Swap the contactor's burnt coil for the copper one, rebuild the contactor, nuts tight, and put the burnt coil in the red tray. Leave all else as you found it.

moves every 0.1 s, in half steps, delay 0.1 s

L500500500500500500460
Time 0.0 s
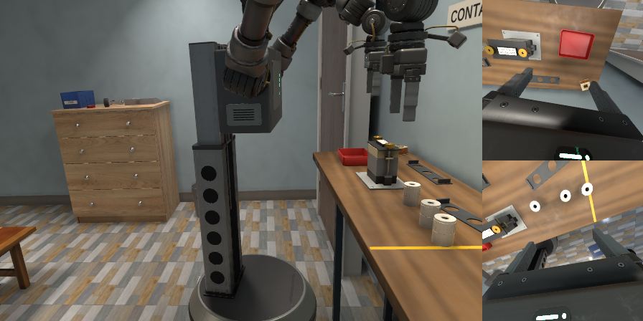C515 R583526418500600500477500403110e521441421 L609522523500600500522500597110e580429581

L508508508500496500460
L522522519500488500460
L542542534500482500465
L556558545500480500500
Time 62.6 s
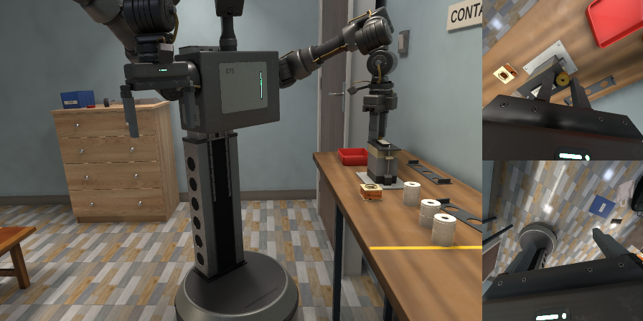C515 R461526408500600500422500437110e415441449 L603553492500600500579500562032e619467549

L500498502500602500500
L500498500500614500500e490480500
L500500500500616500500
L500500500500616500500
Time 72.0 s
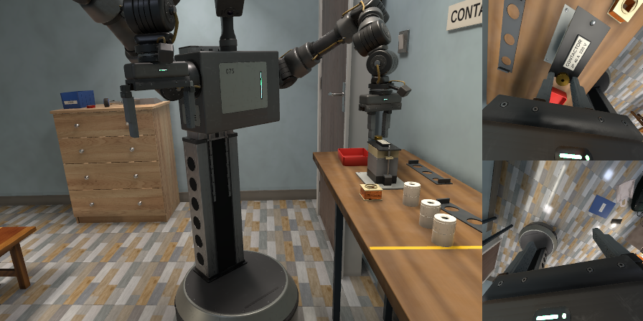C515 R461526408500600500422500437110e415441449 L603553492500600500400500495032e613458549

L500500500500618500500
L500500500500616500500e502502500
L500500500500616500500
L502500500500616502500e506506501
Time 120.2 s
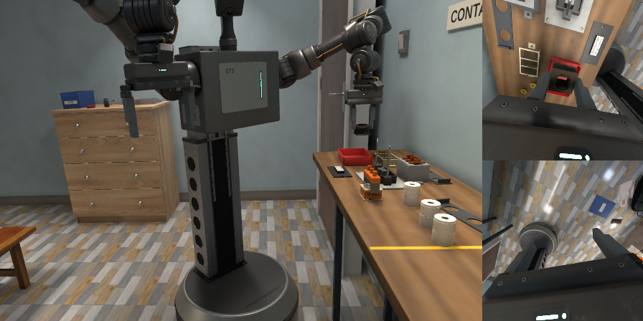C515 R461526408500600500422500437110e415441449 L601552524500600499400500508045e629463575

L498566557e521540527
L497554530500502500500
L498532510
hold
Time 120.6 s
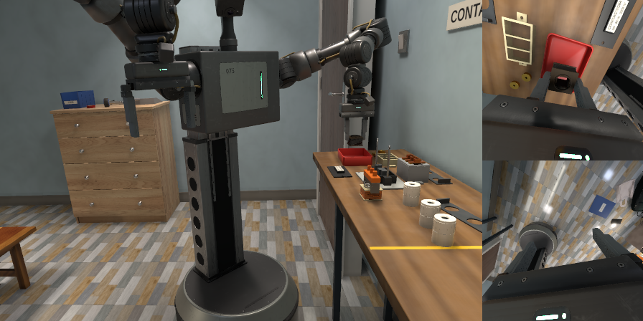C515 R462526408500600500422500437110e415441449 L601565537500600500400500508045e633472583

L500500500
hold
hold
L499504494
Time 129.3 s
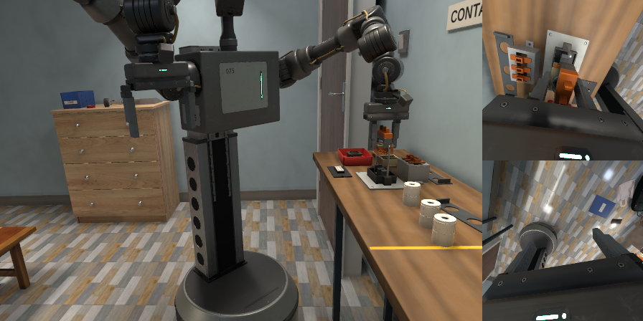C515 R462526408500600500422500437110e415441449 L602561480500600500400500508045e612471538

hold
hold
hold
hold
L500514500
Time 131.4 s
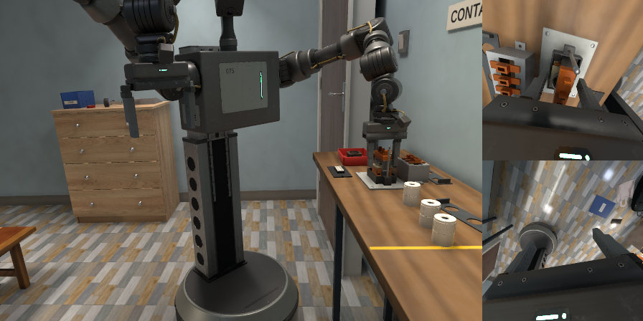C515 R462526408500600500422500437110e415441449 L602568480500600500400500507058e613475536

L498424502
L498438502
L520458502500500500516
L558478507
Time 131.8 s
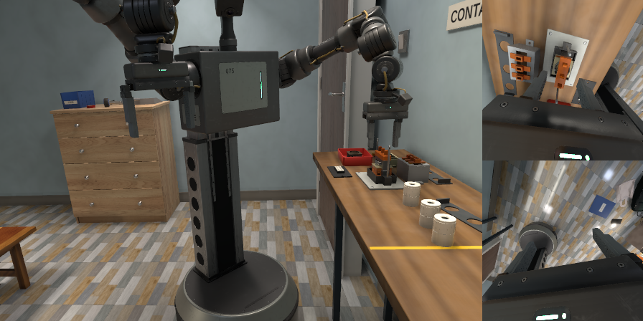C515 R461526408500600500422500437110e415441449 L603555480500600500400500507058e611467539

L586498511
L594510511
L584528510
L568548507500502500500
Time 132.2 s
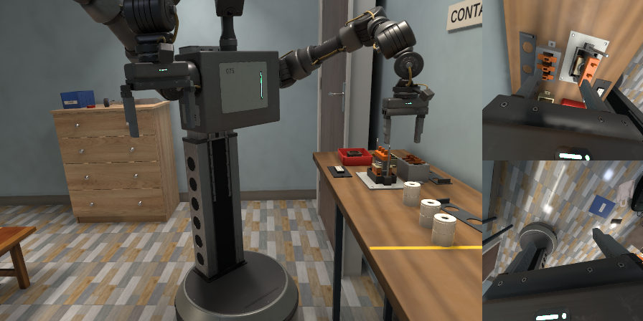C515 R462526408500600500422500437110e415441449 L619556482500600500400500507074e614468542

L546548506
L522526503
L506506501
hold
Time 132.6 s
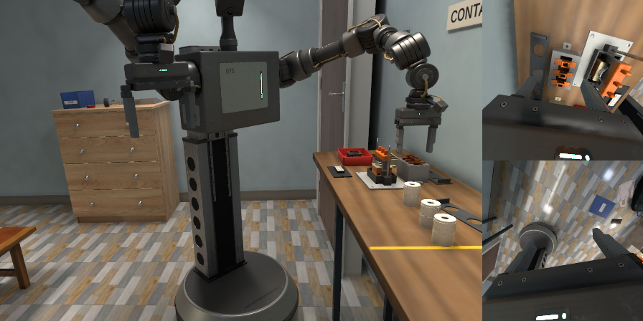C515 R462526408500600500422500437110e415441449 L627564483500600500400500508074e617474542

hold
hold
hold
L500526500
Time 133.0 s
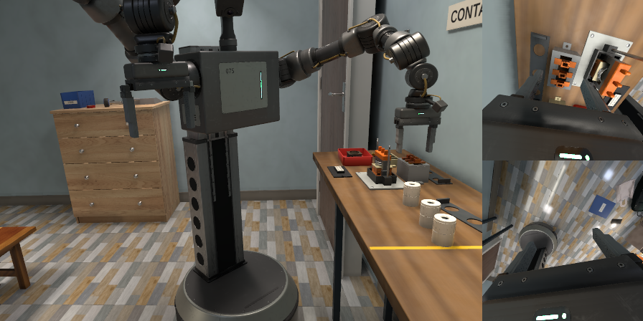C515 R461526408500600500422500437110e415441449 L627563483500600500400500508074e617474542

L500552498
L500564500
L502554498e509540496
L500532500e507528497
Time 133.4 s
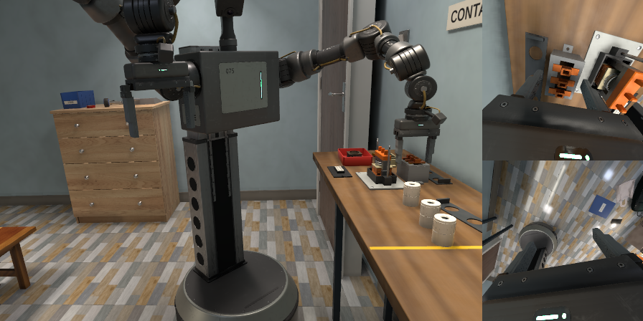C515 R461526408500600500422500437110e415441449 L627573483500600500400500508074e617479540

hold
hold
L500498502500498500460
L500500500500498500460
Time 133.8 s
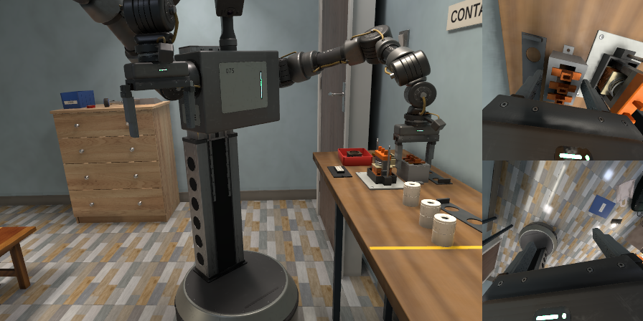C515 R461526408500600500422500437110e415441449 L627576483500600500400500508074e618483540

L500500500500500500460
L500500500500500500460
L500500500500500500490
L500500500500500500490
L500500500500500500490
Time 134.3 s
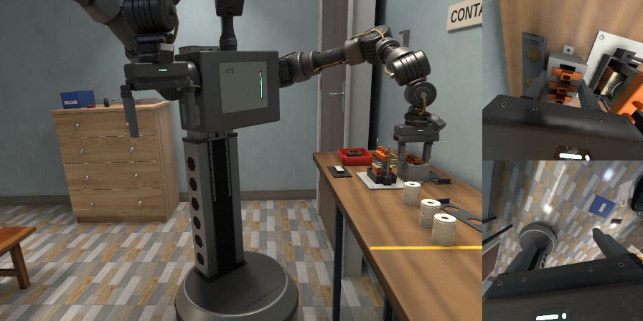C515 R461526408500600500422500437110e415441449 L627576483500600500400500507057e618483540

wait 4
L500478502
L500454502
L496424499
L492406500
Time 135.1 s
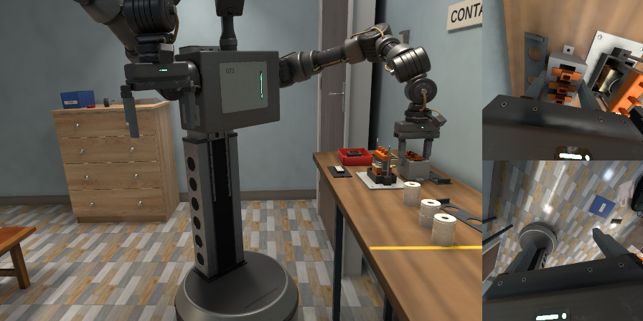C515 R462526408500600500422500437110e415441449 L627572483500600500400500507057e618480541

L484396498
L476398497
L460412495
L444428494e469446499
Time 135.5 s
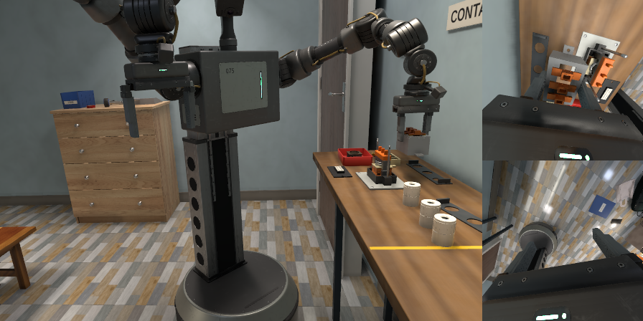C515 R461526408500600500422500437110e415441449 L624552482500600500400500507057e615468543

L424458491e468454495
L414484489e474472490
L424500491
L444502494
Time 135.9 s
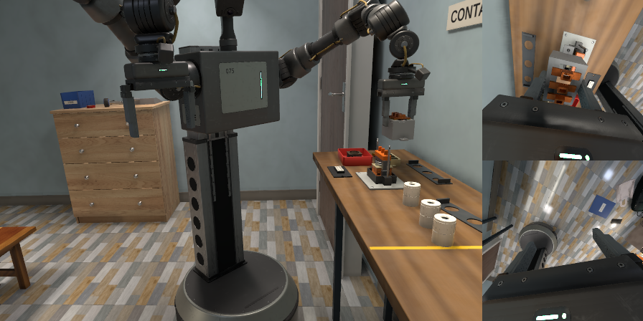C515 R461526408500600500422500437110e415441449 L610542481500600500400500507057e609459542

L472502498
L490502500
hold
hold
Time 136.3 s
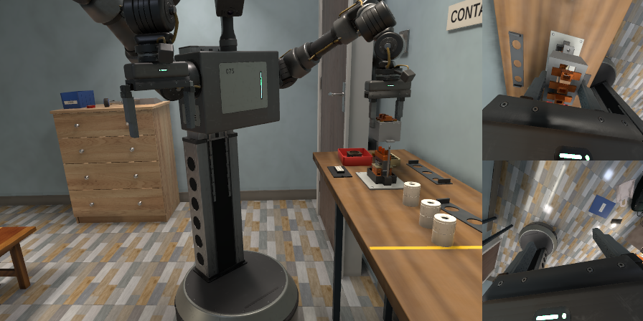C515 R462526408500600500422500437110e415441449 L602543480500600500400500507057e608459541

L500510500
L500522500
L500530502
L500528502
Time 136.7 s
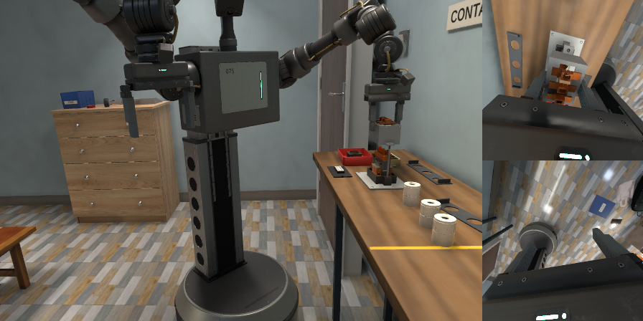C515 R461526408500600500422500437110e415441449 L602546480500600500400500507057e608460540

L500518500
L500506500
hold
hold
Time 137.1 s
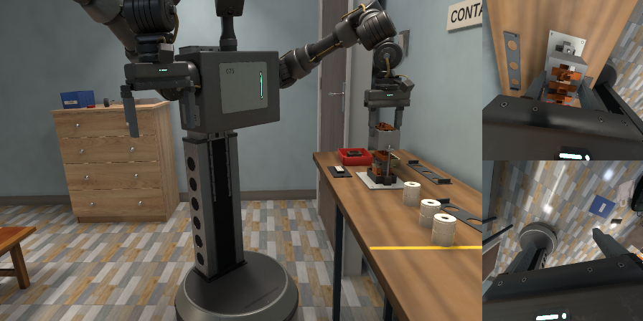C515 R462526408500600500422500437110e415441449 L602549480500600500400500507057e609463540

L500510500
L500522500
L500530500
L500530500
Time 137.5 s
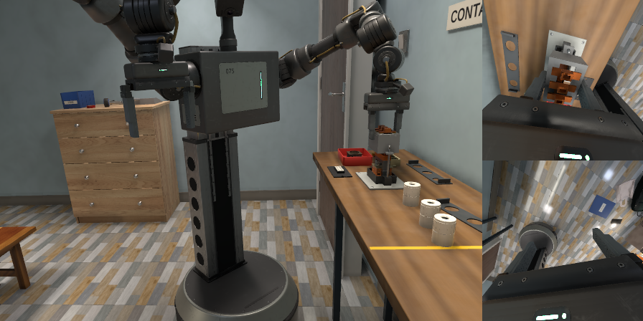C515 R461526408500600500422500437110e415441449 L602552480500600500400500507057e610464539

L500528500
L500528500
L500528500
L500530500
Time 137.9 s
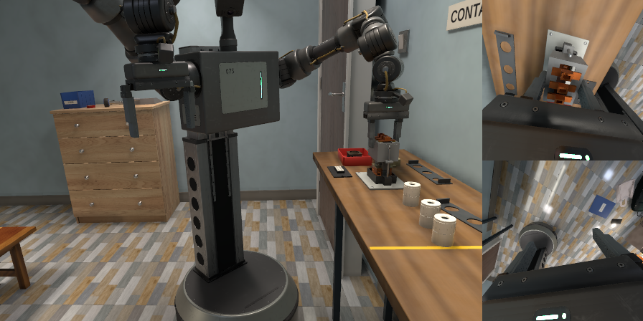C515 R461526408500600500422500437110e415441449 L602558480500600500400500507057e611468538

L500528500
L500526500
L500524500
L500522500
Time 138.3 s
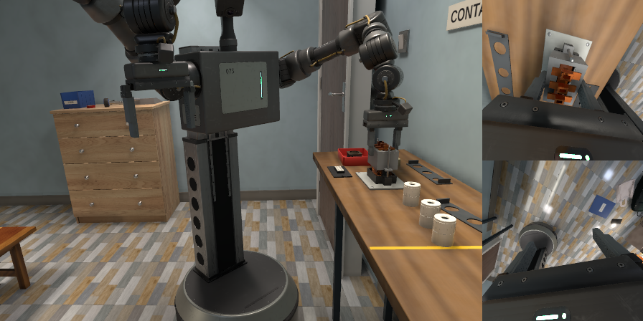C515 R461526408500600500422500437110e415441449 L602565480500600500400500507057e612473537

L500520500
L500518500
L500512500
hold
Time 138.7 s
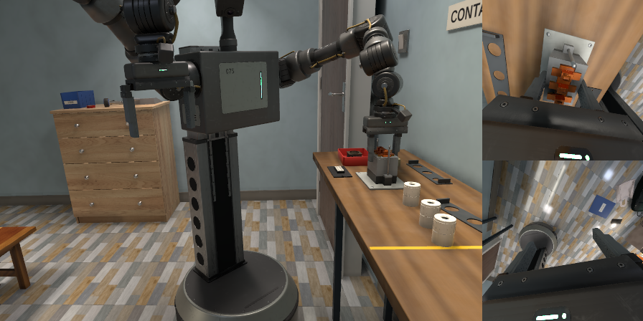C515 R461526408500600500422500437110e415441449 L602568480500600500400500507057e613475536

hold
L500502500500500500517
hold
hold
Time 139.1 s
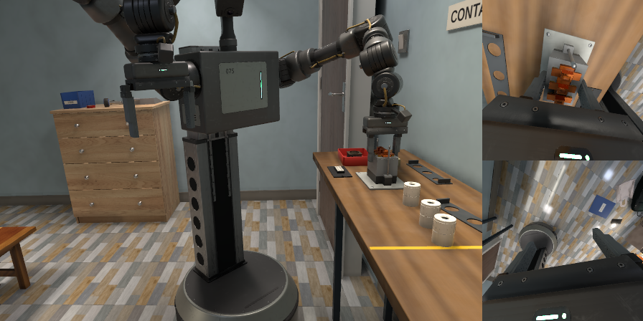C515 R461526408500600500422500437110e415441449 L602568480500600500400500507066e613475536

hold
L500486502
L500460502
L500436500
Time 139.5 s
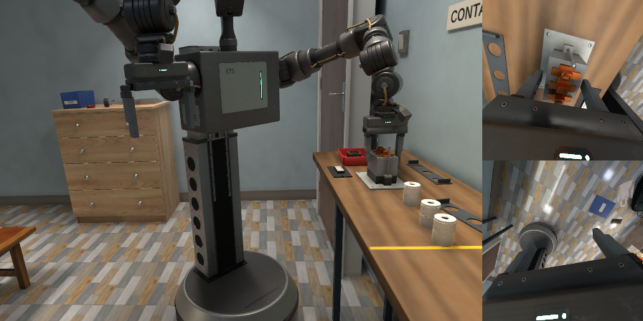C515 R461526408500600500422500437110e415441449 L602567480500600500400500507074e613475536

L498424500
L510434521
L531452556e526460559
L548470587e545468584
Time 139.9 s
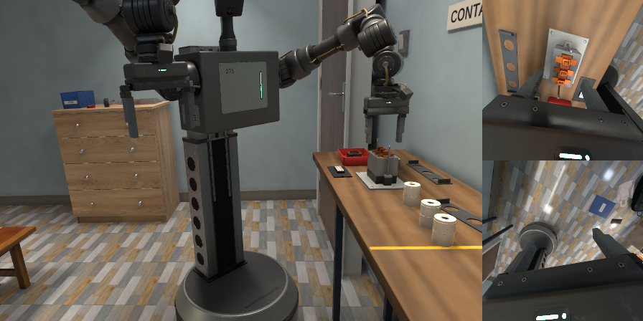C515 R461526408500600500422500437110e415441449 L603553482500600500400500507074e612467540

L554482600e549478593
L552492600
L550500597
L549514593
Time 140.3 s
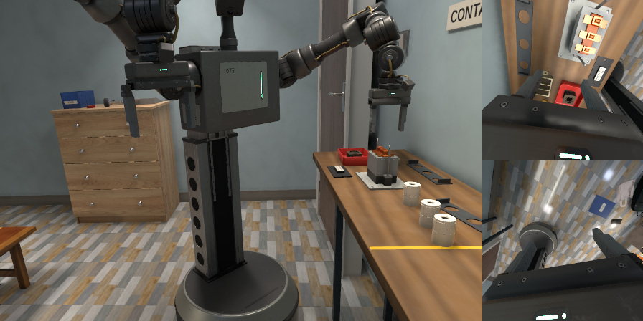C515 R462526408500600500422500437110e415441449 L615550504500600500400500507074e624462563

L549530591
L545550584
L538570570
L526586551e525548534
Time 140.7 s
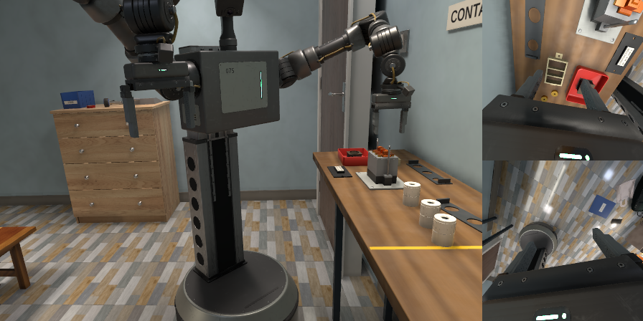C515 R461526408500600500422500437110e415441449 L624557520500600500400500507074e630466576

L517598533e522556513
L510580519e519558506
L504542509e511534505
hold
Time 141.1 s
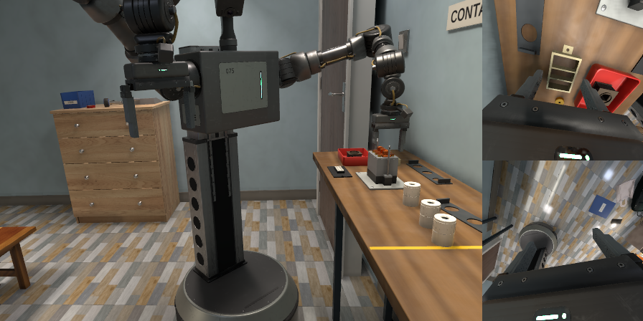C515 R461526408500600500422500437110e415441449 L627574526500600500400500507074e635477580

hold
L498498500
hold
hold
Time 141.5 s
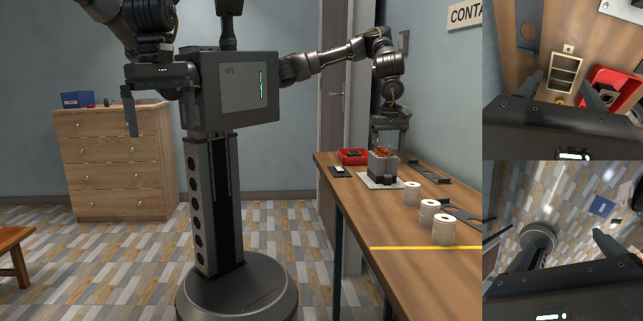C515 R461526408500600500422500437110e415441449 L627575526500600500400500507074e635478580

L500518500
L500532500
L500538500
L502532498
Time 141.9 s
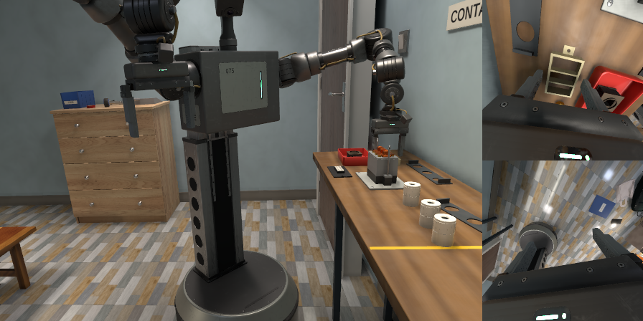C515 R461526408500600500422500437110e415441449 L627579526500600500400500507074e635480580

L500520500
hold
hold
L500498500500502500460
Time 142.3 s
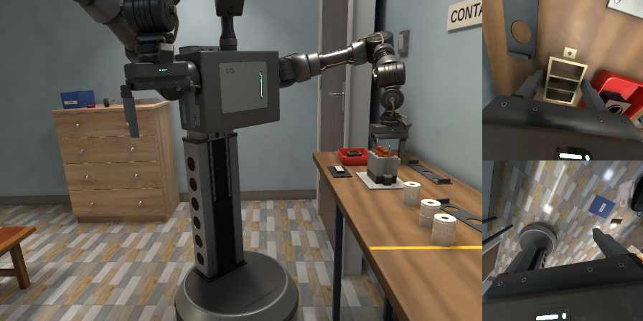C515 R462526408500600500422500437110e415441449 L627582526500600500400500507074e636483579

L500498500500502500460
L500500500500500500460
L500500500500500500460
L500500500500500500490
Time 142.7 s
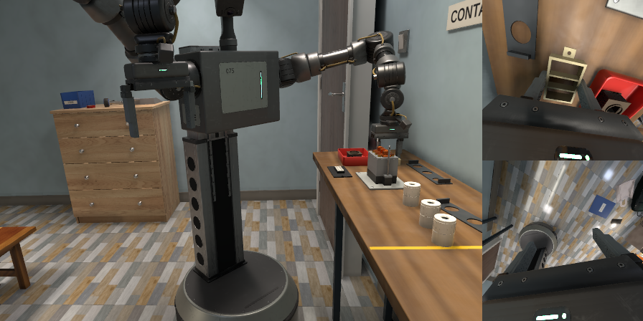C515 R461526408500600500422500437110e415441449 L627582526500600500400500508057e636483579

L500500500500500500490
L500500500500500500490
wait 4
L500478500
L500452500
L497424495
L490408488
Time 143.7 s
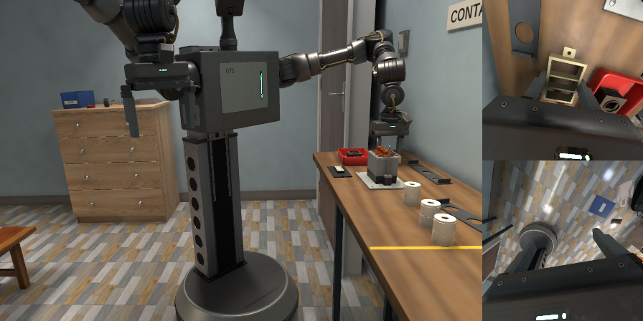C515 R462526408500600500422500437110e415441449 L627578526500600500400500508057e636481580

L485400474e477436491
L480404461e473436475
L471418444
L462434430
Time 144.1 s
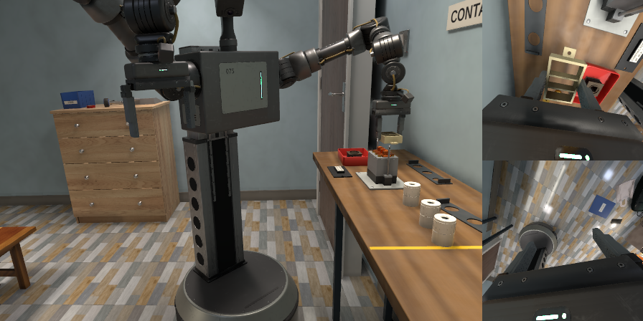C515 R461526408500600500422500437110e415441449 L624557520500600500400500508057e630467576

L457458419
L452476411
L451490409
L451498407
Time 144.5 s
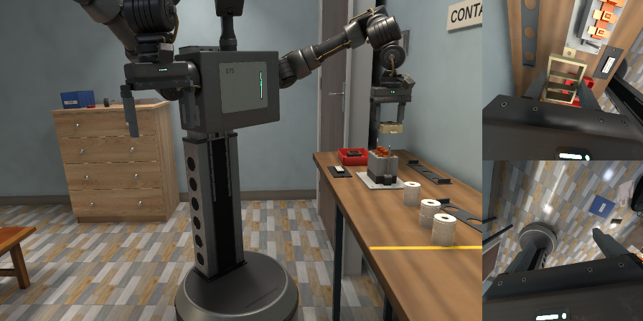C515 R461526408500600500422500437110e415441449 L616549505500600500400500508057e625463564

L451502407
L452502411e447502416
L460502430e453500434
L472504449
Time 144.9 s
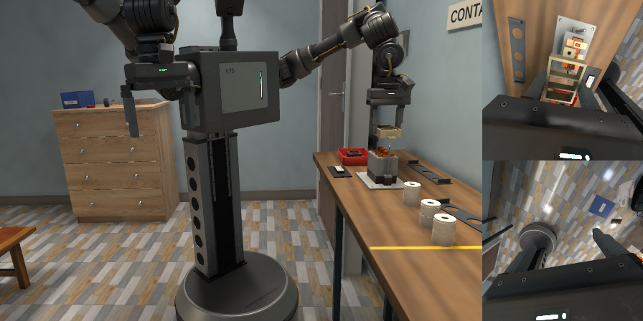C515 R462526408500600500422500437110e415441449 L606549487500600501400500508057e615463546

L485502474498498500500
hold
hold
hold
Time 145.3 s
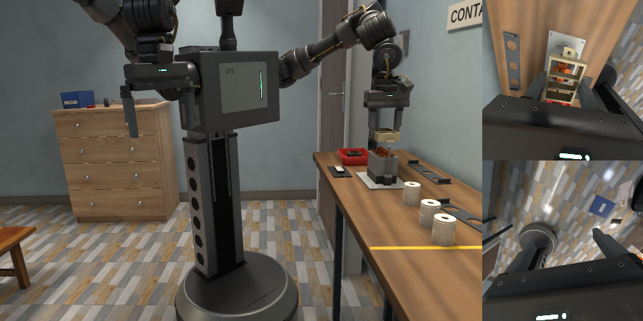C515 R461526408500600500422500437110e415441449 L602549480500600500400500507057e610464540

hold
L500512500
L502524500
L502530500
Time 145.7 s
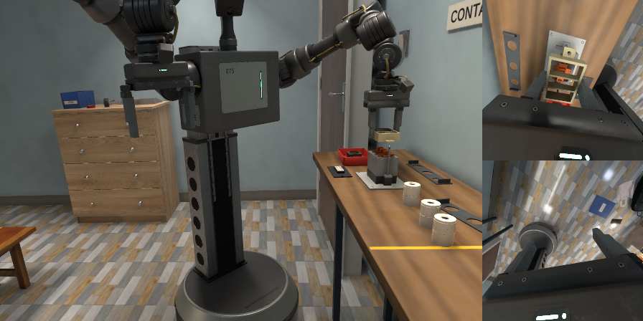C515 R461526408500600500422500437110e415441449 L602551480500600500400500507057e611465539

L502528500
L500518500
hold
hold
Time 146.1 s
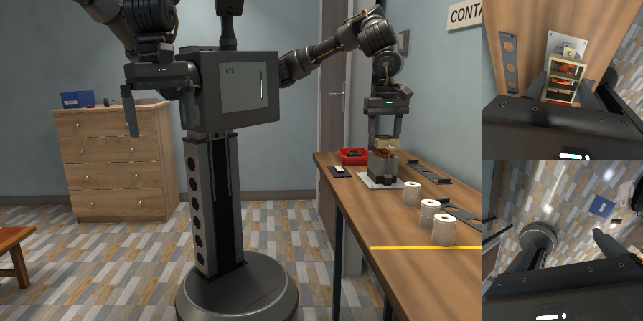C515 R461525408500600500422500437110e415441449 L602554480500600498400500507057e612467539

hold
L500506502
L500504502
hold
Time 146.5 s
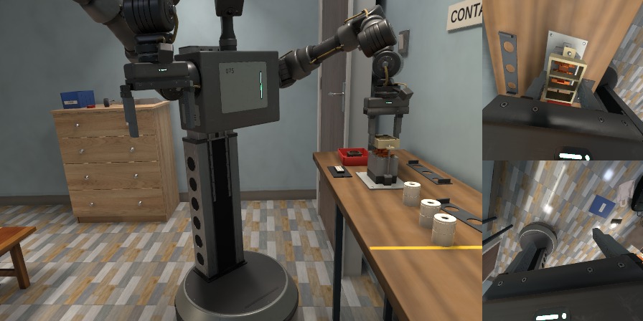C515 R461526408500600500422500437110e415441449 L602554480500600498400500507057e612467540

L498504500
hold
L500504498
hold
L502504500
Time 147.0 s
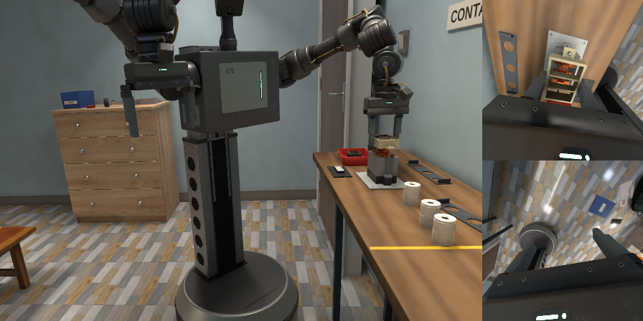C515 R461526408500600500422500437110e415441449 L602554480500600499400500507057e612467539

hold
hold
L500506500
L500508500
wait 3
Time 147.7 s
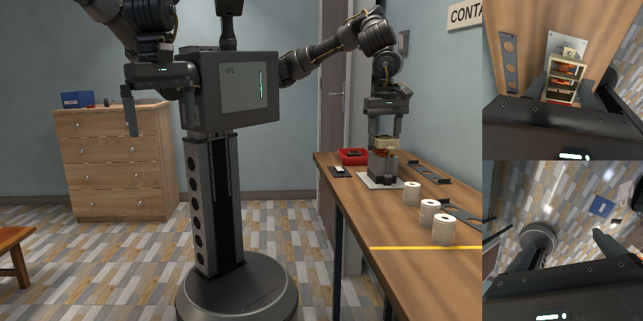C515 R461526408500600500422500437110e415441449 L602554480500600499400500507057e612467539

L498506502
L498504502
L498504500
L499500496
L501498496
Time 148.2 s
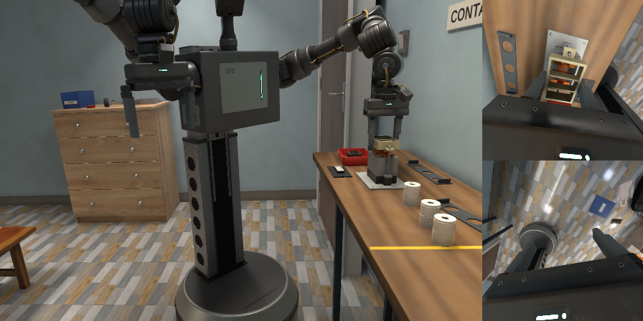C515 R462526408500600500422500437110e415441449 L602555480500600500400500507057e611468538

L503498497
L504498501
hold
L502498502
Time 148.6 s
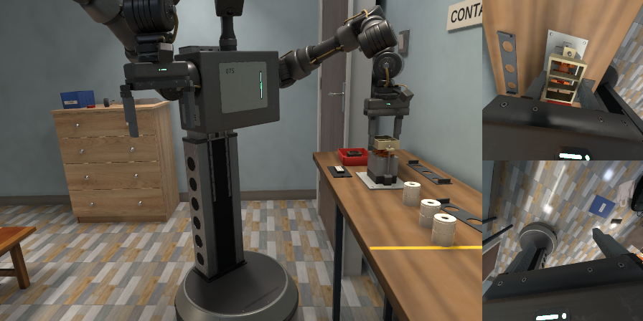C515 R461526408500600500422500437110e415441449 L602555480500600500400500508057e611468539

L500498502
L500500500
L500502498
hold
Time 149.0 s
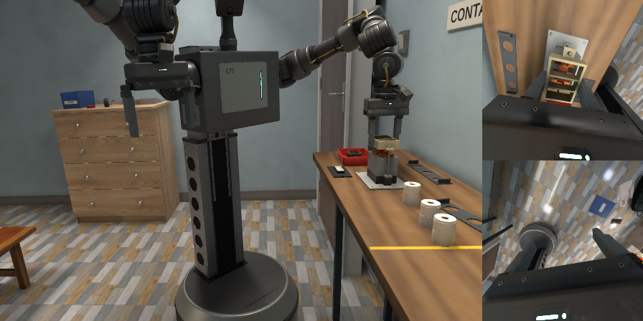C515 R461526408500600500422500437110e415441449 L602555480500600500400500507057e611468539

L500502500
hold
hold
hold
L500514500
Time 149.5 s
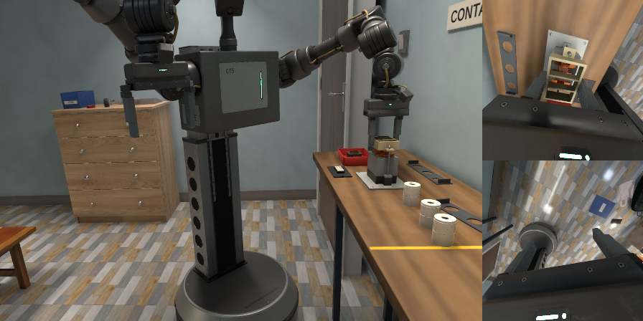C515 R461526408500600500422500437110e415441449 L602555480500600500400500507057e611468539

L500528500
L500532500
L500522500
L500512500
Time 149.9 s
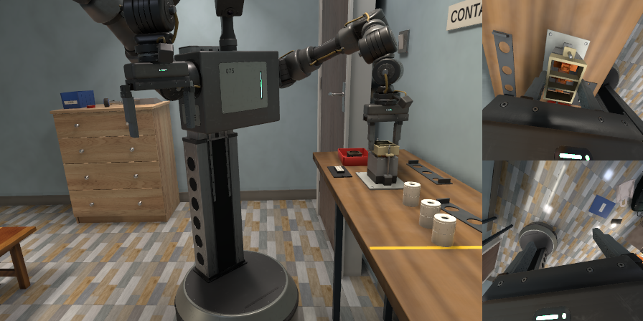C515 R461526408500600500422500437110e415441449 L602560480500600500400500507057e612471538

hold
hold
hold
L500502500500500500517
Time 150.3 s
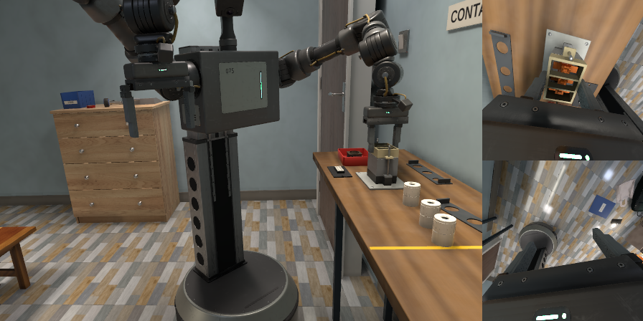C515 R461526408500600500422500437110e415441449 L602561480500600500400500507057e612472537

hold
hold
hold
L500496500
